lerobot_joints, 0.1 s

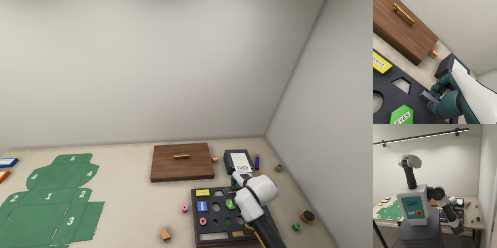R joints -19 22 126 5 -72 22, 347 -321 57, -1 -5 -100, 99 -17 0, 6, tips 15 36 125, 23 57 125, 6 57 126, -10 43 56, -22 42 51. Torso joints 442. Base. Camera 73 -26 706, 75 -19 -63, -25 -97 0
{"j1.pos": -18.6, "j2.pos": 22.0, "j3.pos": 126.3, "j4.pos": 4.8, "j5.pos": -71.8, "j6.pos": 22.4, "grip.pos": 6, "thumb_x.pos": 15.2, "thumb_y.pos": 35.8, "thumb_z.pos": 124.6, "index_x.pos": 23.1, "index_y.pos": 57.4, "index_z.pos": 125.2, "middle_x.pos": 6.1, "middle_y.pos": 56.6, "middle_z.pos": 126.0, "ring_x.pos": -10.0, "ring_y.pos": 43.0, "ring_z.pos": 55.7, "little_x.pos": -22.0, "little_y.pos": 42.1, "little_z.pos": 50.8, "t1.pos": 441.9, "forward.pos": 0.0, "left.pos": 0.0, "turn_left.pos": 0.0}

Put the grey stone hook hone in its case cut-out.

{"j1.pos": -18.7, "j2.pos": 22.1, "j3.pos": 126.3, "j4.pos": 4.8, "j5.pos": -71.7, "j6.pos": 22.4, "grip.pos": 0, "thumb_x.pos": 16.9, "thumb_y.pos": 49.8, "thumb_z.pos": 119.6, "index_x.pos": 21.8, "index_y.pos": 50.5, "index_z.pos": 122.5, "middle_x.pos": 5.7, "middle_y.pos": 49.3, "middle_z.pos": 122.8, "ring_x.pos": -10.1, "ring_y.pos": 43.3, "ring_z.pos": 55.6, "little_x.pos": -21.6, "little_y.pos": 42.1, "little_z.pos": 50.7, "t1.pos": 441.9, "forward.pos": 0.0, "left.pos": 0.0, "turn_left.pos": 0.0}
